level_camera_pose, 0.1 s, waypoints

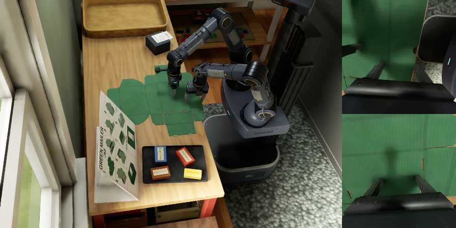R 93 1397 1380, -1 100 0, -19 0 98, 91. L 216 1399 1306, -8 100 -2, 98 9 18, 82. Base. Camera 2152, 5 76 65, 100 -6 0
R523849595499600500481500598091 L554850576492600498598509518082 B500500500

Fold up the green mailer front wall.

R524852596499600502481498598092 L553848576490599498598510519080
